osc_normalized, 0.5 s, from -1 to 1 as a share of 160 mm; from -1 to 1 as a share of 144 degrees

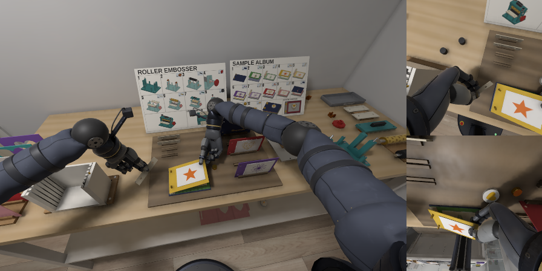R 479 -71 61, -84 51 -21, 7 -28 -96, 0, tips 15 38 124, 24 53 125, 5 53 126, -10 43 56, -22 42 51. L 469 131 96, -25 -58 -78, -63 -51 58, 0, tips 15 -42 124, 24 -54 125, 6 -53 125, -10 -42 56, -22 -42 51. Base. Head -10 46. Camera 130 -14 575, 69 -12 -72, -17 -98 0

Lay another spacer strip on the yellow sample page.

[-0.033, -0.111, -0.003, 0.000, -0.023, 0.070, 0.76, 0.000, -0.081, 0.015, 0.005, 0.069, 0.010, 0.001, 0.069, 0.012, 0.000, -0.007, 0.013, 0.000, 0.000, 0.000, 0.000, 0.000, 0.000, 0.000, 0.000, 0.000, 0.99, 0.000, 0.000, 0.000, 0.000, 0.000, 0.000, 0.000, 0.000, 0.000, 0.000, 0.000, 0.000, 0.000, 0.000, 0.000, 0.000, 0.000, 0.000, 0.000, 0.000]
